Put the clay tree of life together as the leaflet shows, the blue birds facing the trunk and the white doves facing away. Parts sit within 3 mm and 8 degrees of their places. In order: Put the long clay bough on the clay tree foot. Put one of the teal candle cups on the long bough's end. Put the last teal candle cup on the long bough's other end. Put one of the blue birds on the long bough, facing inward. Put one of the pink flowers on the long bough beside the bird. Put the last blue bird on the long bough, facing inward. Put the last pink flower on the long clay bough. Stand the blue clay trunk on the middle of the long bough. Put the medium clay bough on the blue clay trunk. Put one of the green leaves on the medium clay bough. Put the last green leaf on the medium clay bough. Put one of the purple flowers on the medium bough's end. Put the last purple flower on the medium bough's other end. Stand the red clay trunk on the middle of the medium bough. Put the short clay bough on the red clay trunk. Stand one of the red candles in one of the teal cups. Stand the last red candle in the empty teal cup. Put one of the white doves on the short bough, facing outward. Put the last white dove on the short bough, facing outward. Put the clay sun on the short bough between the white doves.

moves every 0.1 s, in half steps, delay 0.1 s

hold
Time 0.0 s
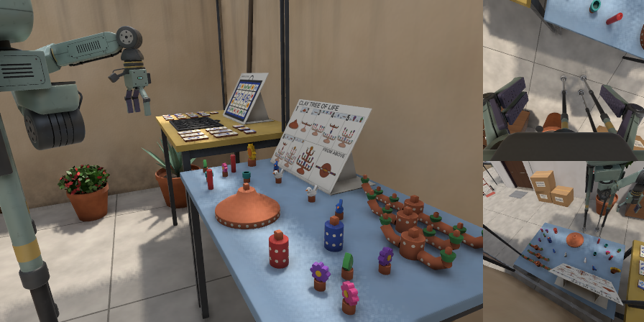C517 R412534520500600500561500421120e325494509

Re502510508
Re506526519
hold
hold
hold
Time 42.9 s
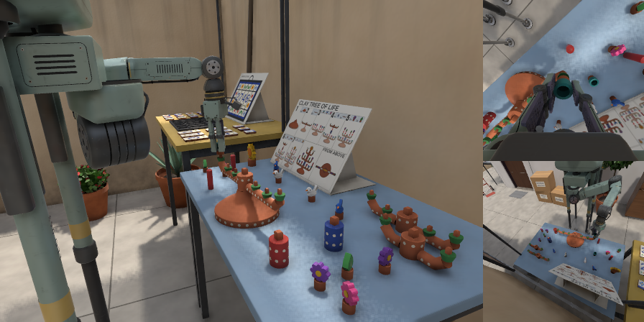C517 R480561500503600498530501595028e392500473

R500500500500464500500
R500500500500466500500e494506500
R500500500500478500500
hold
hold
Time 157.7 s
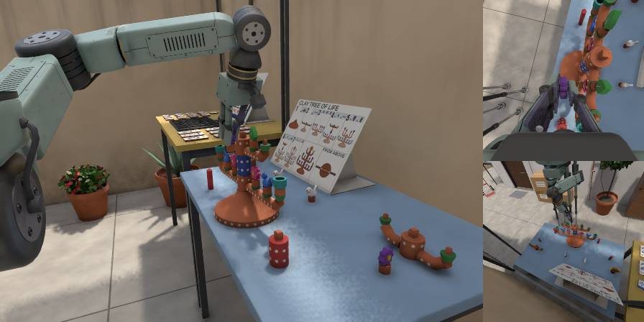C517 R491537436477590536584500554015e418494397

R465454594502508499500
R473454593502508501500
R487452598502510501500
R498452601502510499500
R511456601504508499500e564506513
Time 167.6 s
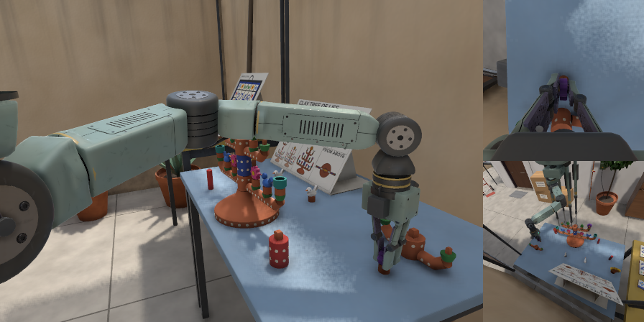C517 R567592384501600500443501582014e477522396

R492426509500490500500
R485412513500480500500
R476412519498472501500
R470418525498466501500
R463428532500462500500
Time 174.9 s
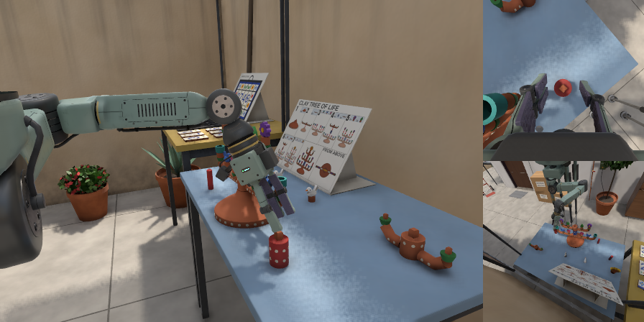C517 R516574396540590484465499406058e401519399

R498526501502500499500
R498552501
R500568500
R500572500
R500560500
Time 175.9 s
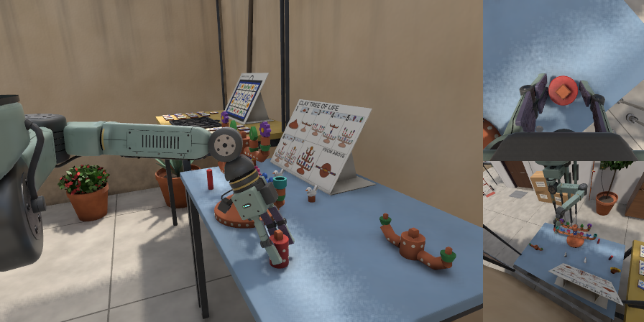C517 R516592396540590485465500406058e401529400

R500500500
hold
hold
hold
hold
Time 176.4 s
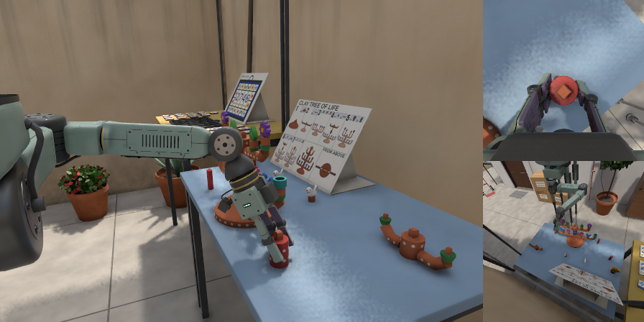C517 R516592396540590485465500406042e401529400

hold
hold
hold
hold
R500478500
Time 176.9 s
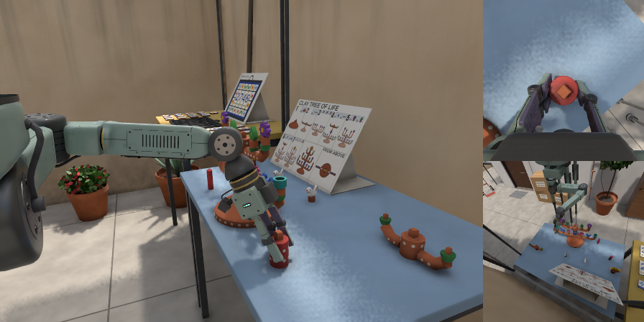C517 R516592396540590485465500406041e401529400

R498452501
R492424507
R483406513
R467400522
R453402530
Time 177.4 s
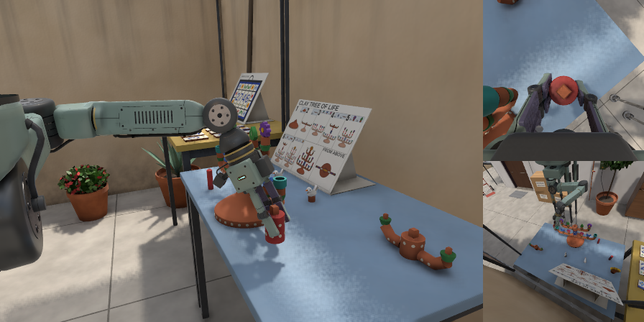C517 R514578397540590485465500406041e399521398

R440414538500500500500e453480474
R432422545
R433428555
R439428563
R454428572500498500500
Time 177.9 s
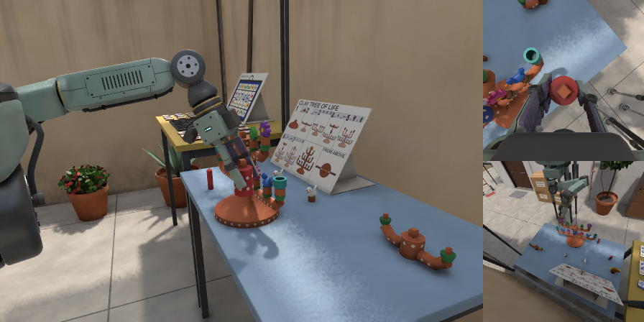C517 R497554409541590485465500406041e388515392

R469428580
R485428586
R499428590
R512432590
R521434592
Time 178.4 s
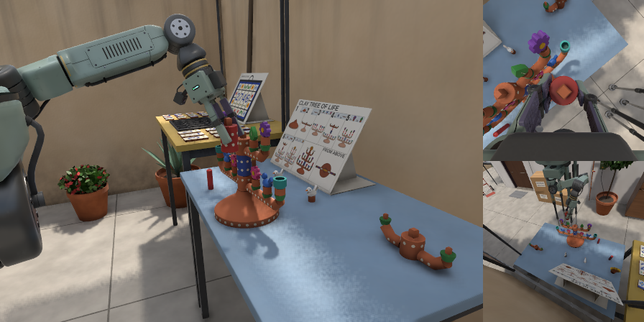C517 R492535430541590485466500406041e393508392

R527438594
R529444594
R528464590
R525486580
R515514552
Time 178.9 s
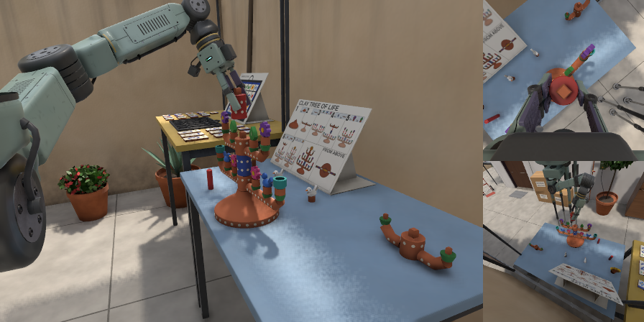C517 R499521454541590485465500406041e417500399

R506532519
R499526504
hold
R500500500
hold
R500502500
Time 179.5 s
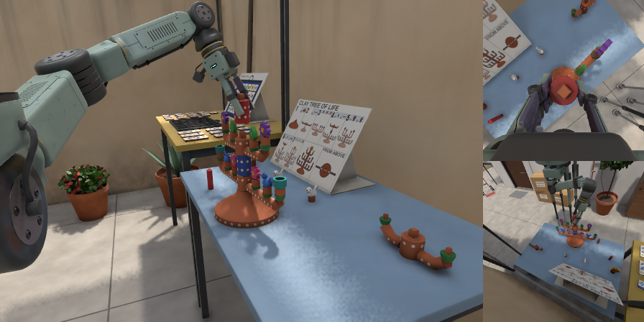C517 R500526458541590486466501406041e422502401

R500512500498500501500
R500524500
R502526499
R500522500
R500516500
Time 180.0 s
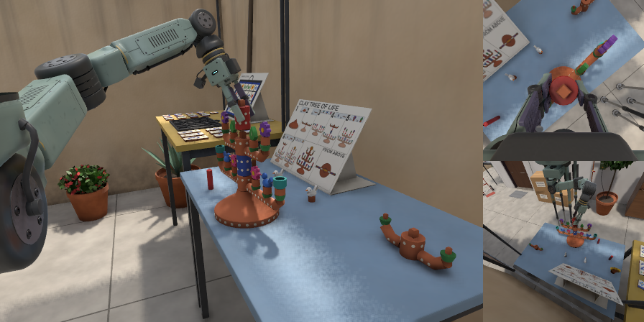C517 R500530458541590485466500406041e421504401

R500516500
R500516500
R500518500
R500516500
R500512500
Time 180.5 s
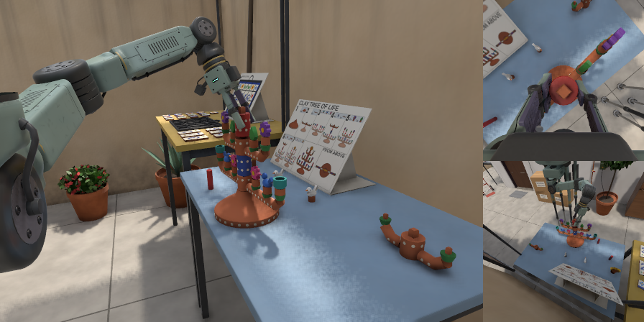C517 R500535458540590485466500406041e420506402

R500506500
hold
hold
R502500499500500500517
hold
hold
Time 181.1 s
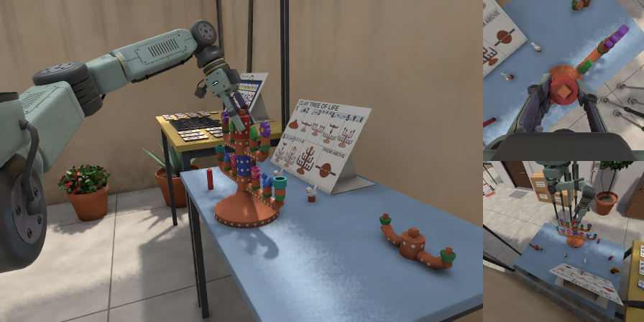C517 R500536458541590485466500406041e419507402

hold
R498500501
hold
hold
hold
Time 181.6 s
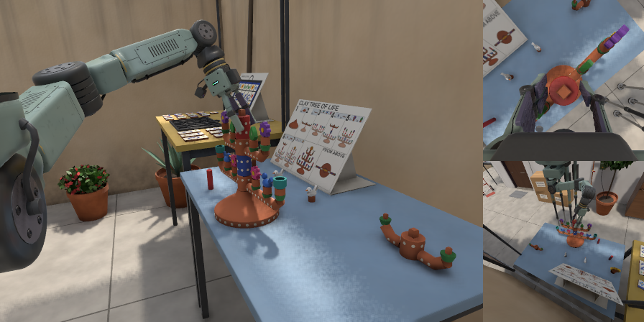C517 R500536458541590485466500406058e419507402

R500478500
R500454500
R501424498
R507412494501500502503
R534426475501504504500
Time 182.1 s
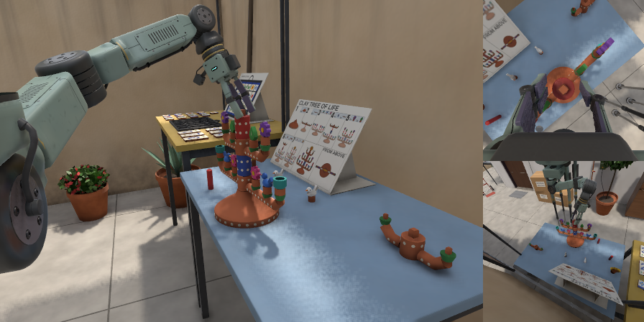C517 R500525458541590485466500406058e422503401

R564462456502508508500
R581498443505514511500
R587524439507520517500
R583538441509524518500
R585542440509526518500
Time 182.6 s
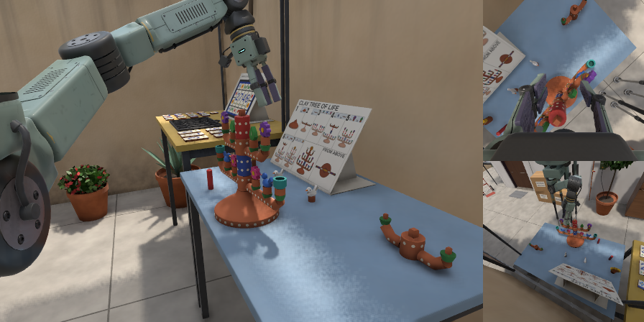C517 R518520446529594485455500411061e435496400

R583544441511526518500
R583542442513526517500
R583542442513526517500
R583544441513526517500
R583544442515524516500
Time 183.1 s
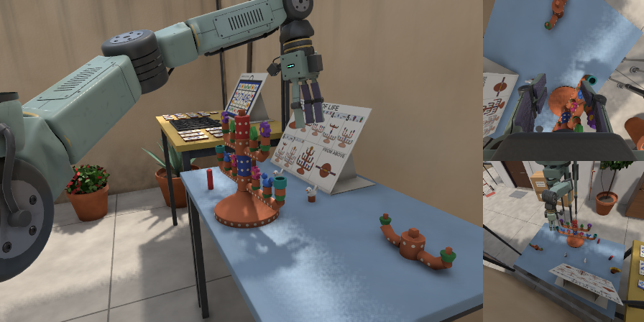C517 R540532430510599491435499424061e454496398

R583542442517524514500
R583542442516526512500
R581542443516526512500
R583544442518526511500
R583544442520524511500
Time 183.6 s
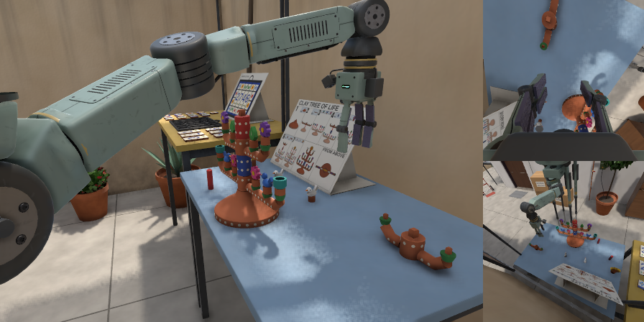C517 R562543415496600504419499441061e476498390

R584548444520524511500
R579554448519524509500
R573566452519524507500
R563574459516522506500
R547584468512516505500
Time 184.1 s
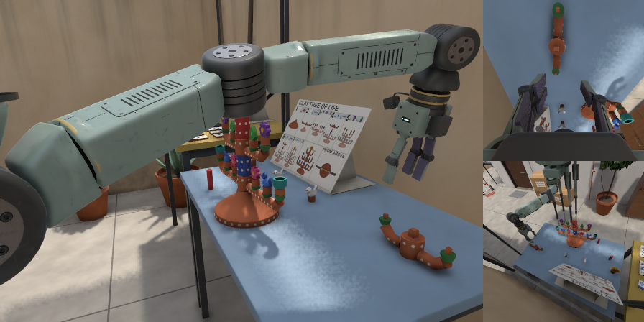C517 R583558401490597522408500460061e498505376

R531588478509510502500
R514572492
R504550499
R500524500
R500508500
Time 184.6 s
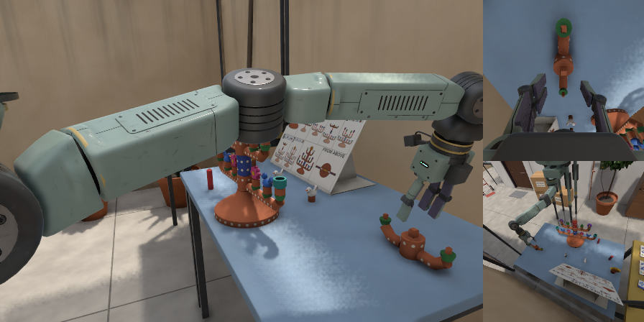C517 R588576397490595528406500466061e505514372

hold
hold
R498526501
R499552502498500501500
R499570502
R500572500
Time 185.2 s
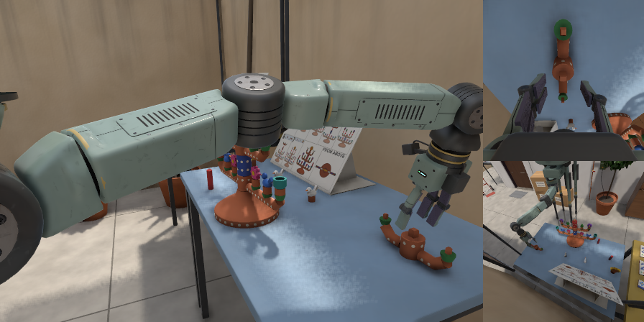C517 R588582397490596527406500466061e505517373

R499560498
R502540499
R500520500
R500506500
hold
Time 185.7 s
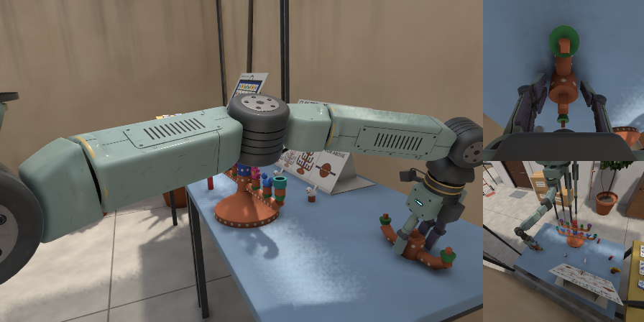C517 R588595397490596527406499466061e505524373

R500498500500500500473
R500500500
hold
hold
hold
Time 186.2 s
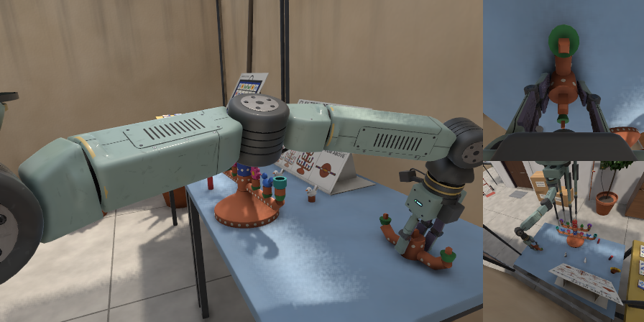C517 R588595397490596527406500466048e505524373

hold
hold
hold
hold
hold
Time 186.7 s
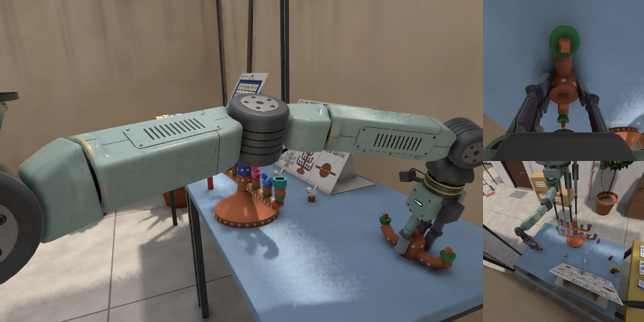C517 R588595397490596527406500466045e505524373

R500478500
R498454501
R490422507
R479404514
R466398525500498500500
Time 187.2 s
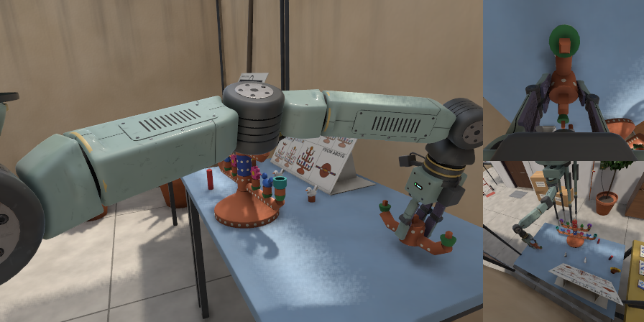C517 R587584398490596527406500466045e504519374

R453404532
R441414540
R433420549501496502500
R429428550
R426434553498496501500e432464537
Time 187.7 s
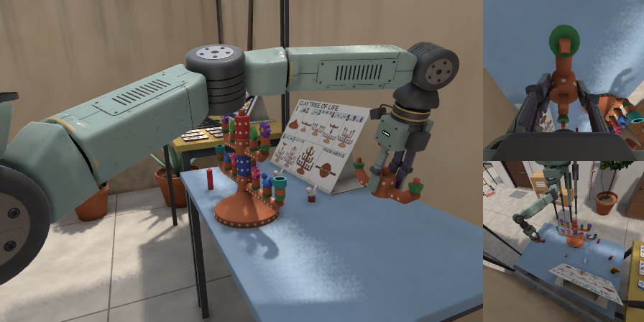C517 R573561408490596528407500464045e491505383

R422436554e429468535
R422436554500496500500
R422436554
R422436554501498502500
R422436554499498502500
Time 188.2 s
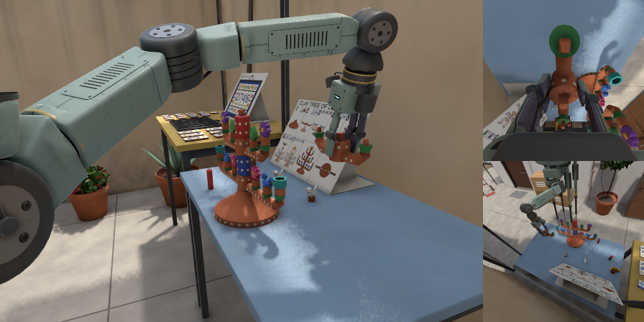C517 R552544422489596527407500462045e472495391

R423438551498496501500
R425438551500496500500
R422436554
R423438551501498502500
R422436554501496502500
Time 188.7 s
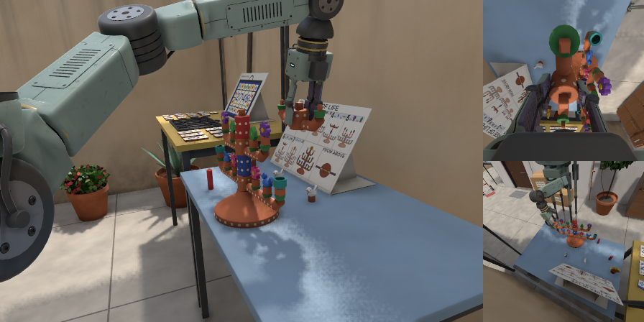C517 R532528436488596527408500460045e456487393

R424438553
R424438553500498500500
R422440554500498500500e467492501
R420444555e470510511
R425468551501498502500e471522515
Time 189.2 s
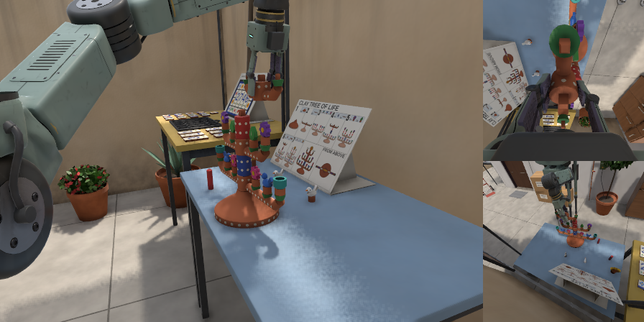C517 R513513449488596526409500458045e445482392

R434492546e471526515
R460516528
R486528510
R500522500
hold
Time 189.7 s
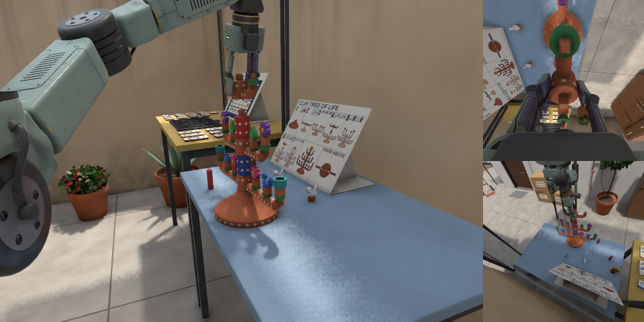C517 R500512458487596526410499457045e438487396

hold
hold
R501512498501498498500
R501524498
R502528499
R502520499
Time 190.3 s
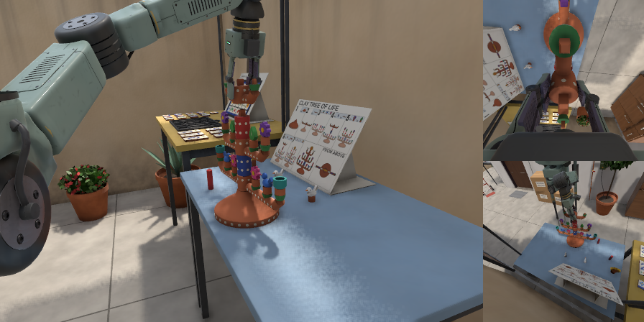C517 R500516458488596527410500457045e436489397

R499516498
R499514498
R500516500499500498500
R500516500
R500514500
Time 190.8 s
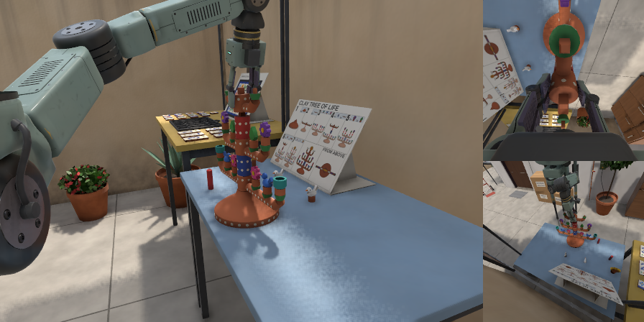C517 R500521458488596526410501457045e434491398

R499510498
R500506500
R500502500
hold
hold
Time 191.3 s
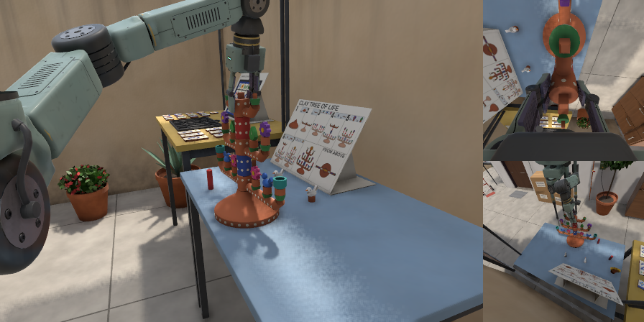C517 R500523458488596526410501457045e433493398

R500502500500500500516
hold
hold
hold
hold
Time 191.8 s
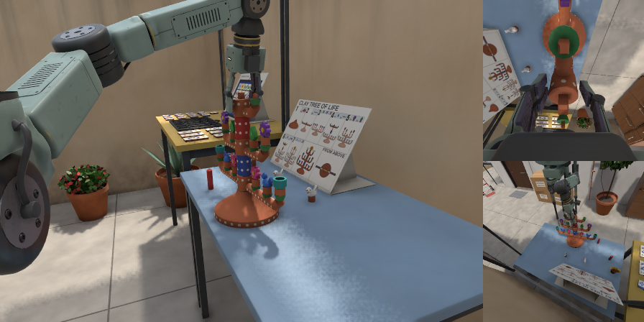C517 R500524458488596526410501457061e433493398

hold
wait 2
R500478500
R500454500
R500426500
R497410503499498498475
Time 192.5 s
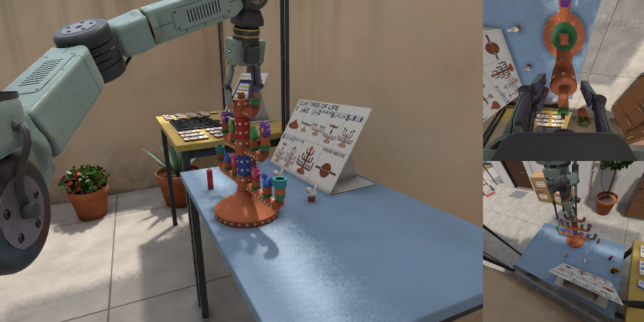C517 R500517458488596526410501457061e435491397

R486412515500492492500e529476485
R471430529501486483500e511492495
R461466538499480475500e483506505
R461496538498478471500
R463514538497476470500
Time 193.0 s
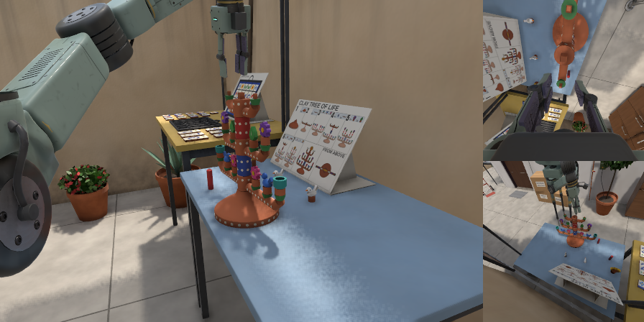C517 R495500463497597525415510448041e439486395

R466520535497478468500
R468522534497478468500
R468524532495480468500e442526507
R470526532494480466500e441530505
R469526530492480467500e445538505
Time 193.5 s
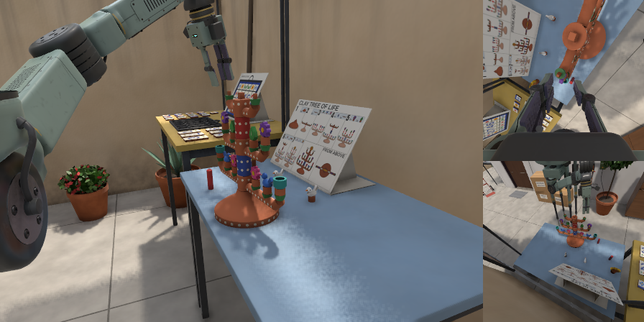C517 R485506473522595523435532431036e425493398

R469530528491482469500
R467532528491482469500
R464534527490482467500
R466536527489482468500
R466542525485480471500
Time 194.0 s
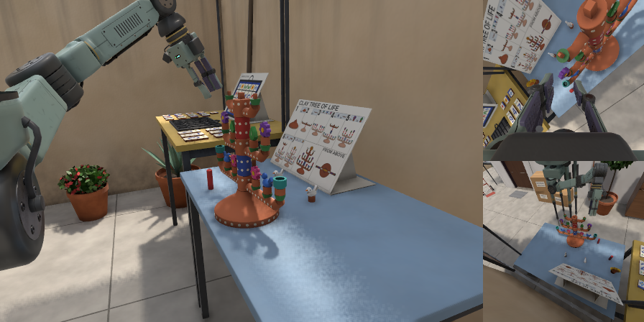C517 R477514481545586521460541418036e411504399

R464546521483480472500
R463550517484480473500
R463554515482478474500
R467558514479476477500
R469562515477476480500
